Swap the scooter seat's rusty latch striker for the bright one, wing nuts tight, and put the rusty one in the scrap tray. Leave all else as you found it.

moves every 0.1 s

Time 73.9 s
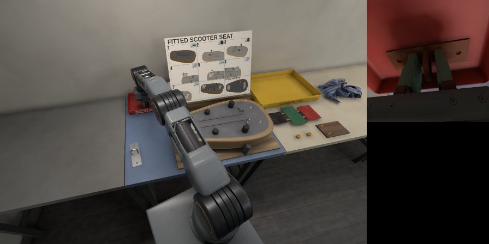C549 R453657417499600501598500521024e492590344

R500484500
R500470500500501500500
R500458496500508500500
R499456490500517500500
R497468474500523500500
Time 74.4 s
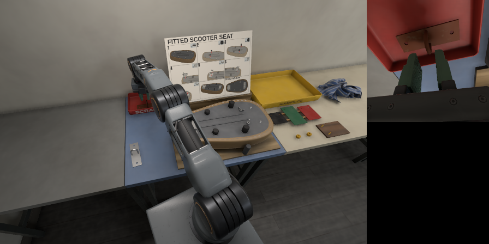C549 R453643416499600502599500513024e493581341

R497485458499525500500
R497494448499526500500
R497495448499526500500
R496497448499526500500
R496498447499526500500
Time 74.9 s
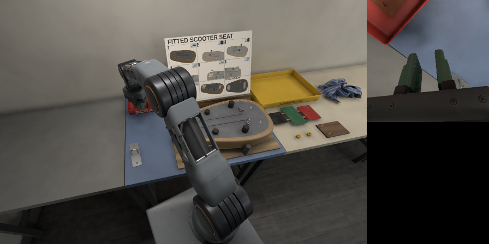C549 R451636390499600501593501462024e496558324

R496500447499527500500
R497502447499527500500
R497505447499527499500
R496506447499526499500
R496507449499526500500
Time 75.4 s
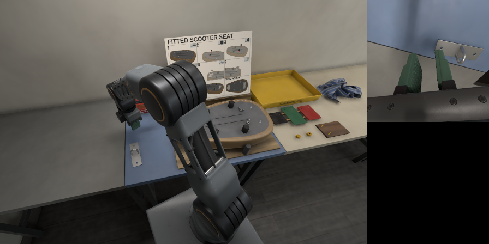C549 R449638361500600501564500423024e499546308

R497508450499526500500
R497507457500522500500
R497505467500517500500
R499503482499510500500
R500501493
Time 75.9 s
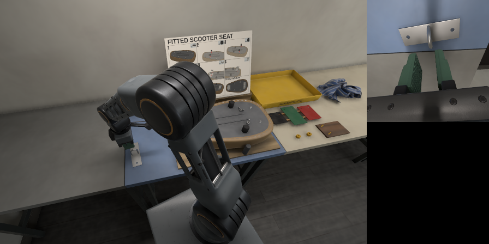C549 R447641342500600500533500406024e501542299

hold
hold
R503511500
R506522500
R506526500
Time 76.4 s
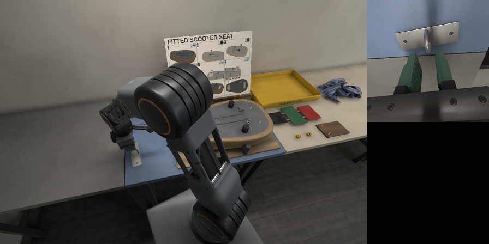C549 R448646341500600500533500406024e499543301

R503525500501500500476
R501524500
R500522500
R500513500
hold
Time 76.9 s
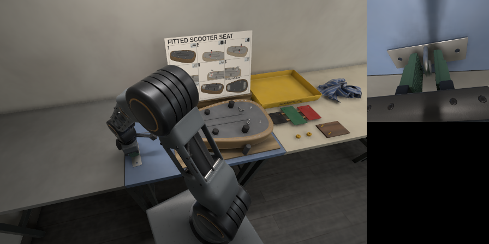C549 R449657341500600500533500406016e495547305

hold
hold
hold
hold
R500484500
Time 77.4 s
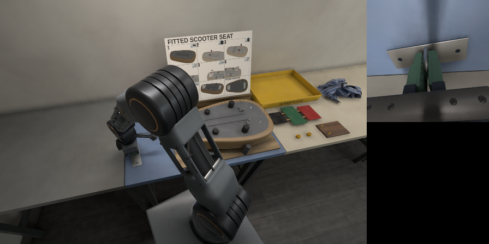C549 R449657341500600500533500406007e495547305

R500467501
R500454500500501500500
R500449500
R501447501500501500500
R505448502
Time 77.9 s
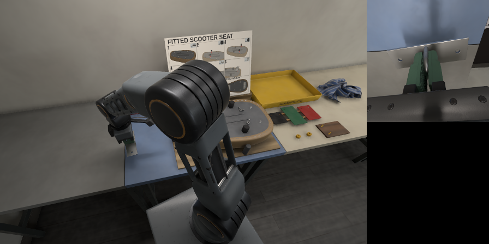C549 R450631342500600501532501405007e505540296

R516453505499501500500
R528461508499501500500
R540474512500502500500
R548486513
R551495514
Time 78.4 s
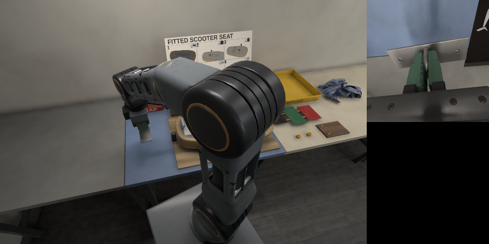C549 R468616347499600500530500404007e519535288

R551499515500501499500
R552501515
R552501514500501500500
R552500514500501500500
R552500515
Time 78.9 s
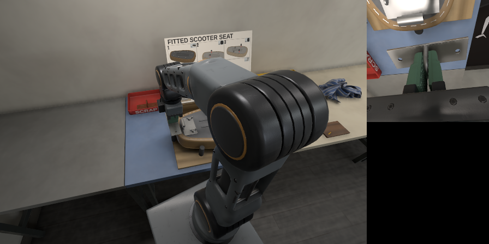C549 R496616355499600500528500404007e526534283

R551501515500501499500
R552501514
R553501514500501499500
R552501514500501499500
R552501515500501499500
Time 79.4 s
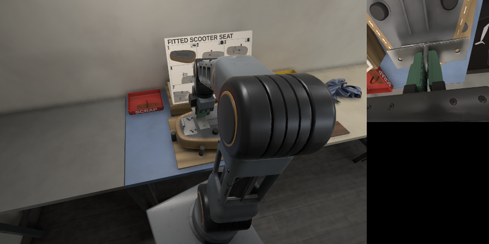C549 R520617361499600500526500404007e528534284

R552500515500501500500
R552501515500501500500
R552501515501501499500
R552501515501501499500
R553501515500501499500
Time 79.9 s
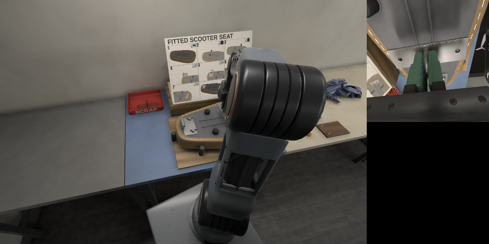C549 R551617370499600500524500403007e531535293

R552501515500501499500
R552501515500501499500
R552501514500501500500
R550502514500501500500
R541501512
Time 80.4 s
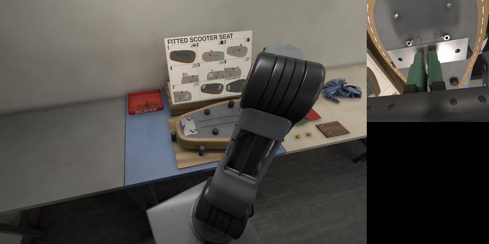C549 R577617377499600500523500403007e541540304

R532501509500501499500
R524501507
R519501505
R510500503
hold
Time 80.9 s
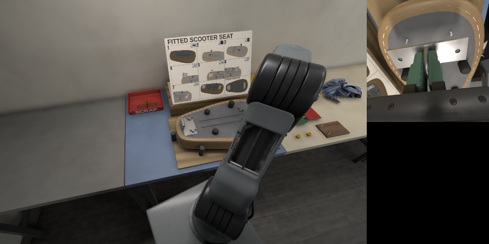C549 R587618380500600500522500402007e547543310

hold
R500509500
R500519500
R500523500500501500500
R500520500
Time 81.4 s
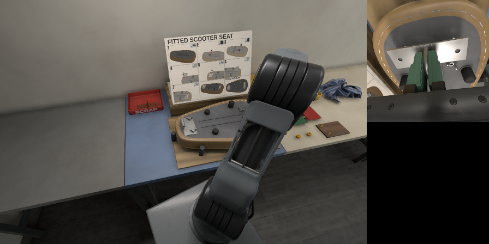C549 R587625380500600500521500402007e548544311

R500515500501500500500
R500511500
R500508500
R499508500
R499509500
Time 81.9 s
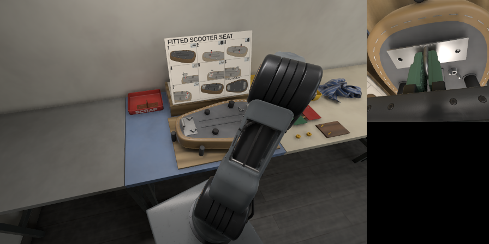C549 R587630380500600501521501402007e549545313

R499511499
R499512499
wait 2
R499504499
R499497499
R499498499
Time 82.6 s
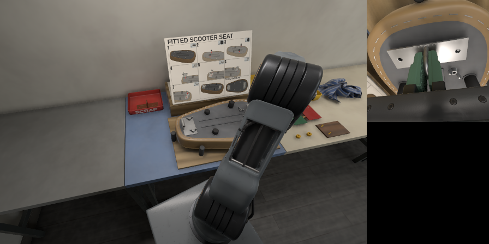C549 R586630380500600500521500402007e548545313

R500501499
R500505500
R500506500
R500505500
R500505500
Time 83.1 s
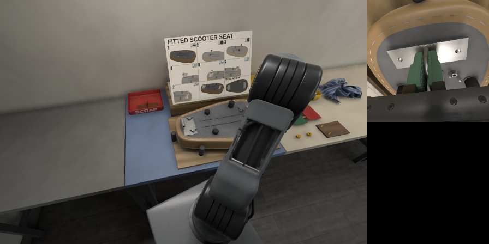C549 R587632380500600501521501402007e549546314

R500503500
hold
hold
R500502500500500500517
hold
hold
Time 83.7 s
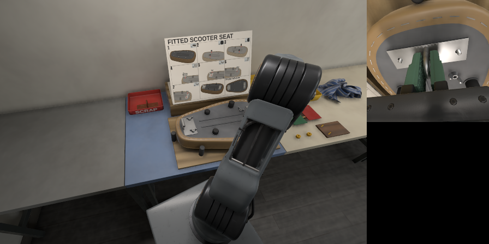C549 R587633380500600501521501402016e549546314

hold
hold
hold
R500491500500499500500
R500475500500497500500
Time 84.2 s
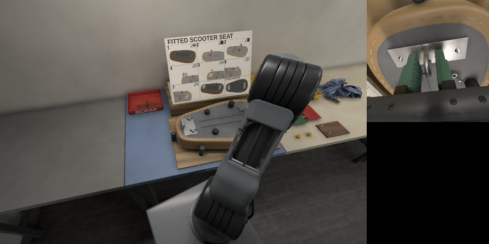C549 R587631380500600501522500403024e549546313

R499468500500485500500
R499474501500467500500
R496484502500455500500
R492491504499451500500
R489496505500451500500
